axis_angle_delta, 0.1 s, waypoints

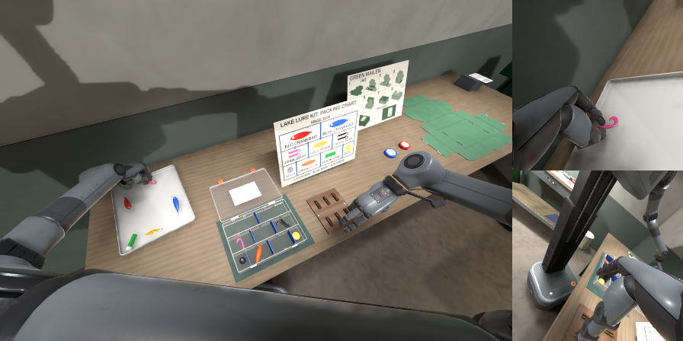R 376 -300 155, -6 5 -100, -50 86 7, 96, tips 17 -13 122, 29 105 124, 6 107 125, -13 40 66. L 526 547 21, 8 -4 -100, -99 9 -8, 0, tips 17 -35 123, 24 -53 124, 6 -44 71, -13 -41 63. Base. Head 6 54. Camera 123 8 728, 58 6 -81, 10 -99 0

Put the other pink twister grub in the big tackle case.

right position: 0.0 0.0 -0.1; rotation: 0.44 -0.37 0.81 0.7; thumb: 0.0 0.0 0.0; index: 0.1 0.2 -0.1; middle: 0.0 0.0 0.0; ring: 0.0 0.0 0.0
left position: 0.1 0.0 0.0; thumb: 0.0 -0.1 0.0; index: 0.0 0.0 -0.1; middle: 0.0 0.0 0.0; ring: 0.0 0.0 0.0
base: 0.0 0.0 0.0
head: 0.0 -0.4
